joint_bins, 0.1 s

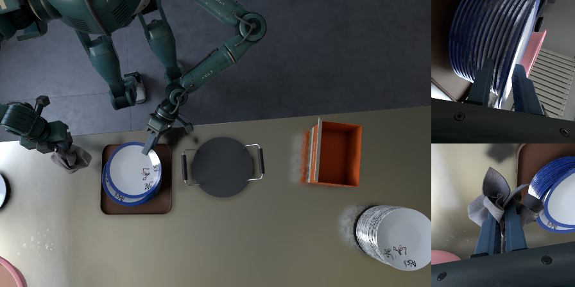R joints 111 48 -91 105 -82 96 -119, 465 -212 1030, 18 -2 -98, 8 100 -1, 7. L joints 74 43 -90 112 27 -28 -37, 529 6 915, 61 -69 -39, 25 -29 92, 24. Torso joints 318. Base. Camera 716 199 2000, -13 2 -99, 29 96 -2

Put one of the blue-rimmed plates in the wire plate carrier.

128 128 128 128 128 128 128 14 128 128 128 128 128 128 128 55 128 128 128 128
